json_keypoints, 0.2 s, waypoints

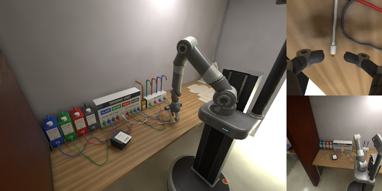R 64 -353 59, -10 -1 -99, -41 -91 6, 38, tips 0 -32 158, 30 124 158, 0 29 160, -30 125 157. Base. Camera 875 264 841, -51 -71 -48, -81 59 -1
{"arm": {"points": [76.9, -351.6, 178.4, 76.3, -326.8, 57.5, 52.3, -379.4, 60.7], "thumb": [0.0, -31.7, 158.1], "index": [30.3, 123.7, 157.9], "middle": [0.0, 29.4, 160.3], "ring": [-30.3, 124.6, 157.1]}, "base": [0.0, 0.0, 0.000]}

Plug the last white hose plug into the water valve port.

{"arm": {"points": [75.4, -351.9, 164.3, 72.9, -331.3, 43.6, 52.8, -375.6, 46.3], "thumb": [0.0, -25.2, 158.1], "index": [30.3, 125.5, 156.2], "middle": [0.0, 24.9, 160.3], "ring": [-30.3, 124.3, 156.5]}}
